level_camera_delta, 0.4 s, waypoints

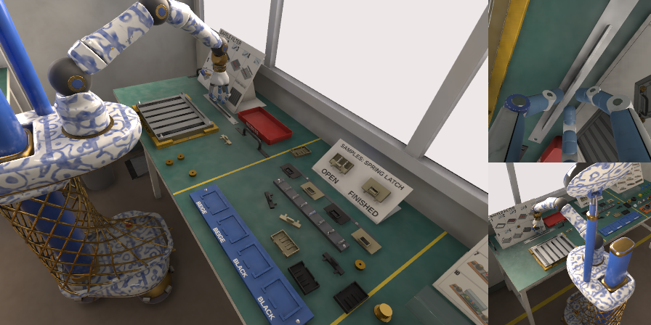R -79 637 1184, 1 100 1, 85 -1 53, 19, tips 0 -18 146, 15 8 146, -15 8 147. Base. Camera 677, 4 66 75, 100 -6 0

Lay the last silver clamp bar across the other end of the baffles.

R502530501500500500501t500500500i500500500m500501499
